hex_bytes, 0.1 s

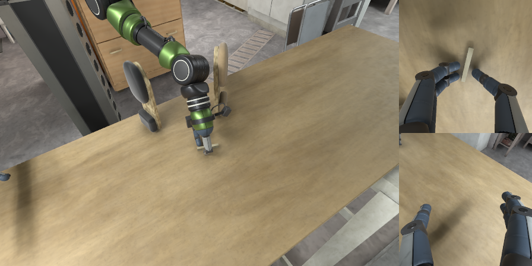R -506 412 202, 70 65 -31, -26 -18 -95, 126, tips 0 -75 145, 12 74 147, -12 74 147. L -22 539 427, 1 100 0, 29 0 -96, 22, tips 0 20 145, 12 -18 147, -12 -18 147. Camera 1416, -5 75 66, 100 7 0

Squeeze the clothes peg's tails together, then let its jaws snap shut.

8008008008008008000008008008008008008008008008007FF7FE7F3800800800CE58008177FF8007EB7FF8007E47FF
